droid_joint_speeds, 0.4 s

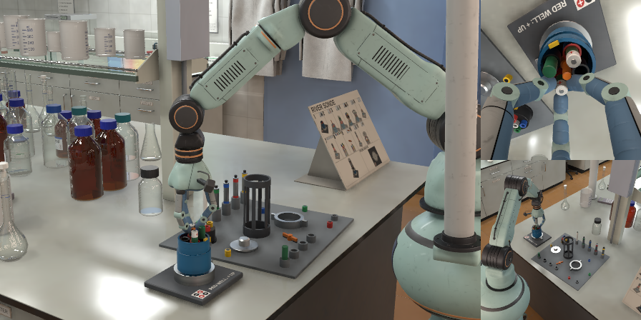R joints -31 42 87 -4 48 0, 478 287 935, -2 -2 -100, 83 56 -3, 14, tips 0 -15 146, 14 8 146, -13 7 146. Torso joints 313. Base. Camera -303 1311 1446, 52 -81 -27, -84 -54 1

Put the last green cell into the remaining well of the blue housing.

[0.00, -0.02, 0.00, 0.00, 0.02, 0.00, 0.85, 0.000, -0.003, 0.000, 0.000, 0.000, 0.000, -0.004, 0.001, 0.000, 0.000, 0.000, 0.000, 0.000]
